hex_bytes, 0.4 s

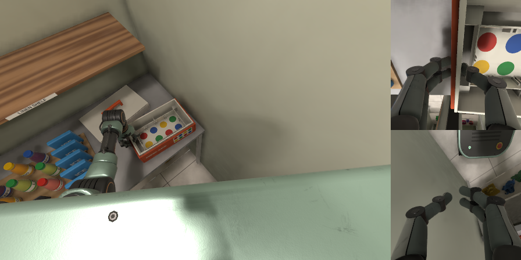R 223 833 91, -2 99 15, -99 0 -10, 12, tips 0 -15 146, 12 14 147, -12 14 147. L -337 818 333, -5 100 -3, 82 5 57, 9, tips 0 14 144, 12 -13 146, -12 -13 146. Base. Camera 1685, 0 90 44, 100 0 0

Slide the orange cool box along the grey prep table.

8068017FD800800800E828008008008008008008008008007244F282C80A7FE7ACFFF8008008008008008008008008008017FB7FE
